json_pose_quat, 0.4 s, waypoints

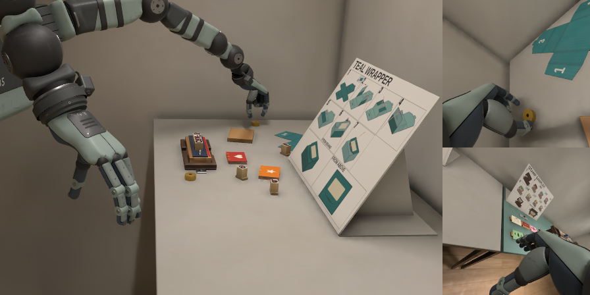R 483 -379 175, 0 0 -100, 94 -34 0, 81, tips 13 -10 103, 18 89 104, 3 90 105, -11 90 102. L 550 646 39, -1 0 -100, -71 -71 1, 22, tips 13 -15 105, 13 -63 105, 5 -36 62, -8 -34 56. Base. Camera 738 -972 461, -17 93 -31, 98 19 4
{"right": {"position": [0.483, -0.379, 0.175], "rotation": [0.001, -0.820, -0.573, 0.001], "gripper": 0.081, "thumb": [0.013, -0.010, 0.103], "index": [0.018, 0.089, 0.104], "middle": [0.003, 0.090, 0.105], "ring": [-0.011, 0.090, 0.102]}, "left": {"position": [0.550, 0.646, 0.039], "rotation": [0.004, 0.924, -0.382, -0.003], "gripper": 0.022, "thumb": [0.013, -0.015, 0.105], "index": [0.013, -0.063, 0.105], "middle": [0.005, -0.036, 0.062], "ring": [-0.008, -0.034, 0.056]}, "base": [0.000, 0.000, 0.000]}

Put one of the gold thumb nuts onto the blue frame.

{"right": {"rotation": [0.002, -0.820, -0.573, 0.000]}, "left": {"position": [0.546, 0.649, 0.011], "gripper": 0.023, "index": [0.013, -0.064, 0.105], "middle": [0.005, -0.037, 0.063]}}
